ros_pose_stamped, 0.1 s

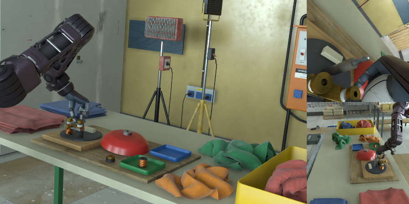R 500 -51 105, -11 -23 -97, 90 -44 0, 11, tips 13 22 105, 12 55 106, 5 36 61, -8 34 55, -18 33 49. Base. Camera -644 -1062 505, 84 51 -20, 53 -84 7
pose: {position: {x: 0.4999, y: -0.0508, z: 0.1053}, orientation: {x: 0.841, y: 0.526, z: -0.111, w: 0.069}}
gripper: {position: 0.0107}
thumb: {thumb_x: 0.0134, thumb_y: 0.0222, thumb_z: 0.1046}
index: {index_x: 0.0125, index_y: 0.0548, index_z: 0.1056}
middle: {middle_x: 0.0055, middle_y: 0.0362, middle_z: 0.0614}
ring: {ring_x: -0.0084, ring_y: 0.0337, ring_z: 0.0548}
little: {little_x: -0.0178, little_y: 0.0330, little_z: 0.0494}
base: {forward: 0.0000, left: 0.0000, turn_left: 0.000}

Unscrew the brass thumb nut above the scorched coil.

pose: {position: {x: 0.4991, y: -0.0508, z: 0.1052}, orientation: {x: 0.671, y: 0.730, z: -0.089, w: 0.095}}
gripper: {position: 0.0000}
thumb: {thumb_x: 0.0139, thumb_y: 0.0378, thumb_z: 0.1001}
index: {index_x: 0.0155, index_y: 0.0395, index_z: 0.1006}
middle: {middle_x: 0.0055, middle_y: 0.0362, middle_z: 0.0589}
ring: {ring_x: -0.0084, ring_y: 0.0337, ring_z: 0.0523}
little: {little_x: -0.0169, little_y: 0.0330, little_z: 0.0474}
base: {forward: 0.0001, left: 0.0000, turn_left: 0.000}
